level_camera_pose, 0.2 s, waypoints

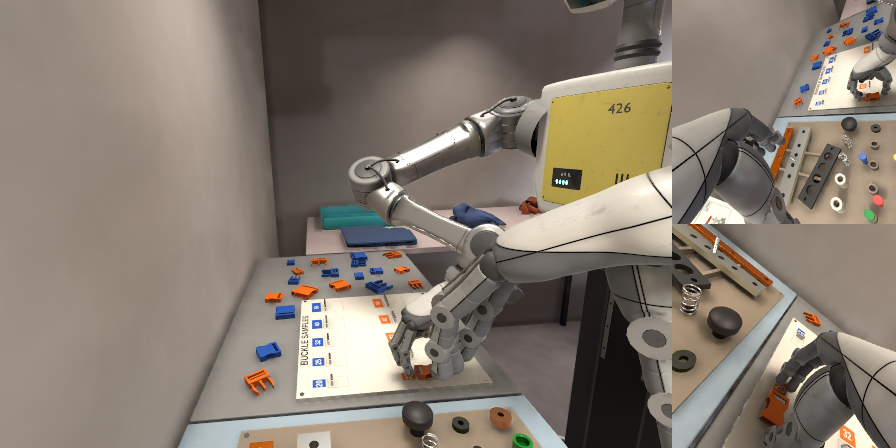R 146 394 545, -2 100 0, -100 -2 -8, 50, tips 13 17 134, 26 83 136, 7 83 136, -11 45 64. L 134 159 194, 0 100 0, 74 0 -67, 104, tips 9 10 133, 25 -112 135, 6 -113 135, -11 -113 131. Base. Camera 1224, -1 23 97, 100 4 0
R536598386498600500400498492050t500500500i500500500m500500500r500500500 L533540299500600500574500433104t500500500i500500500m500500500r500500500 B500500500

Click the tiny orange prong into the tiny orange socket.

R536595386498600500400498492051i500501500m500501500r500499506
